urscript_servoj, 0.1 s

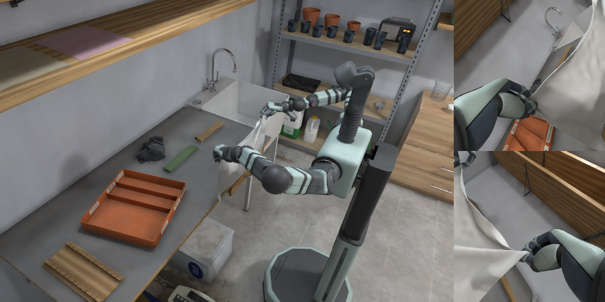R joints 148 79 24 130 1 15 -85, 511 -214 1129, 57 32 -76, 66 38 65, 0, tips 14 39 102, 19 46 104, 5 42 105, -10 40 102. L joints 155 56 25 124 20 9 -56, 516 209 1124, 30 -14 -94, -85 42 -33, 0, tips 15 -41 102, 20 -49 106, 4 -34 102, -10 -38 102. Torso joints 788. Base. Camera -43 1147 2039, 38 -68 -62, -86 -51 3
servoj([2.5839, 1.3825, 0.4184, 2.2708, 0.0117, 0.2600, -1.4890]) # right
rq_move(255) # right
set_thumb([0.014, 0.039, 0.102]) # right
set_index([0.019, 0.046, 0.104]) # right
set_middle([0.005, 0.042, 0.105]) # right
set_ring([-0.010, 0.040, 0.102]) # right
servoj([2.7005, 0.9770, 0.4438, 2.1722, 0.3561, 0.1484, -0.9801]) # left
rq_move(255) # left
set_thumb([0.015, -0.041, 0.102]) # left
set_index([0.020, -0.049, 0.106]) # left
set_middle([0.004, -0.034, 0.102]) # left
set_ring([-0.010, -0.038, 0.102]) # left
set_torso([0.788])
set_base([0.000, 0.000, 0.0000])

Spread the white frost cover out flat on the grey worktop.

servoj([2.4840, 1.3611, 0.3954, 2.2441, -0.1066, 0.2384, -1.5614]) # right
set_thumb([0.017, 0.066, 0.084]) # right
set_index([0.016, 0.030, 0.096]) # right
set_middle([0.004, 0.030, 0.099]) # right
servoj([2.6351, 0.9873, 0.4266, 2.1771, 0.3023, 0.1993, -1.0277]) # left
set_thumb([0.018, -0.068, 0.083]) # left
set_index([0.016, -0.027, 0.094]) # left
set_middle([0.005, -0.029, 0.099]) # left
set_base([0.000, 0.000, 0.0002])
